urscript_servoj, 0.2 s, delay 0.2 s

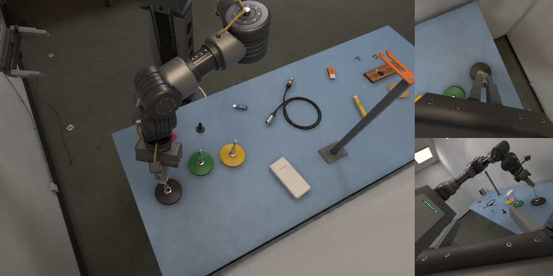R joints 55 36 -41 94 -63 44 -111, 491 -90 1118, -28 96 -7, 90 24 -36, 110. L joints 92 37 -100 79 -69 -12 -40, 668 329 956, 33 4 -94, 13 -99 0, 11. Torso joints 766. Camera 857 526 1636, -45 -15 -88, -32 95 1
servoj([0.9558, 0.6321, -0.7163, 1.6479, -1.1081, 0.7715, -1.9434]) # right
rq_move(0) # right
servoj([1.6089, 0.6376, -1.7397, 1.3832, -1.2092, -0.2035, -0.7047]) # left
rq_move(229) # left
set_torso([0.766])

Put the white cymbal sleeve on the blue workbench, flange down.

servoj([0.9516, 0.6324, -0.7225, 1.6424, -1.1078, 0.7730, -1.9554]) # right
servoj([1.6042, 0.6263, -1.7602, 1.6339, -1.2492, -0.2924, -0.4498]) # left
rq_move(255) # left
set_torso([0.770])
